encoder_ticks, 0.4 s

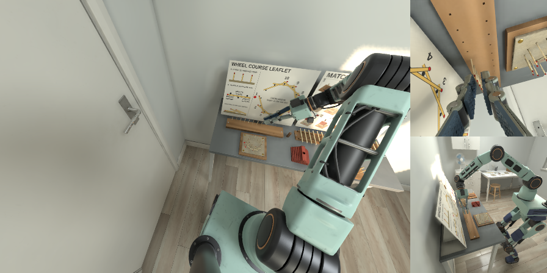R joints 3 54 -9 78 46 78 -136, 564 95 77, -20 65 -73, -96 -26 3, 12. Torso joints 326. Camera -17 168 649, 48 26 -84, 47 -88 0
2080,2662,1944,2932,2575,2937,497,12,326

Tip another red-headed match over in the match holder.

2094,2701,1960,2916,2587,2919,463,12,327
